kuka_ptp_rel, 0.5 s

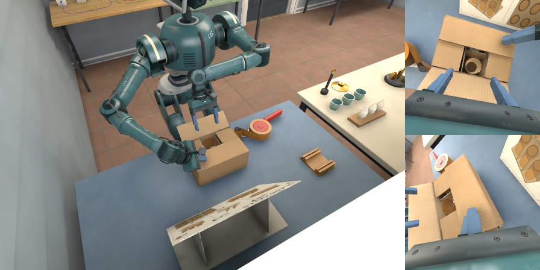R joints 69 55 -71 76 -60 78 -49, 516 -250 133, -3 67 -74, 89 -32 -33, 0. L joints 94 -10 -92 92 -112 89 95, 398 -152 178, 42 -6 -91, -13 -99 0, 85. Torso joints 346. Base. Camera 983 -549 891, -57 36 -74, 56 83 -2

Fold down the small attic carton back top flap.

R: PTP_REL {A1 -0.01, A2 -0.04, A3 -0.01, A4 0.03, A5 -0.03, A6 -0.05, A7 0.06}
L: PTP_REL {A1 0.26, A2 -1.36, A3 0.86, A4 15.48, A5 1.25, A6 6.52, A7 15.54}
